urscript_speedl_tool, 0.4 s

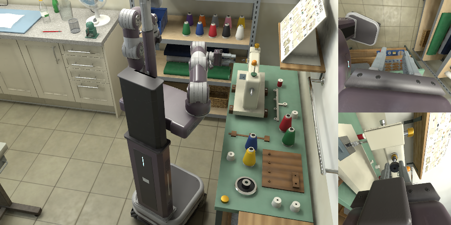R 352 1186 1791, 98 -1 -21, -1 -100 1, 24. L -129 1091 1763, 5 99 13, 36 -14 92, 44. Base. Camera 1418, -3 67 74, 100 4 0

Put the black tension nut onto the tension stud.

speedl(in_tool([-0.004, 0.000, 0.022, 0.00, 0.00, 0.00]), a=5) # right
rq_move(254) # right
speedl(in_tool([0.000, 0.000, 0.000, 0.00, 0.00, 0.00]), a=5) # left
rq_move(136) # left
set_base([0.000, 0.000, 0.000])
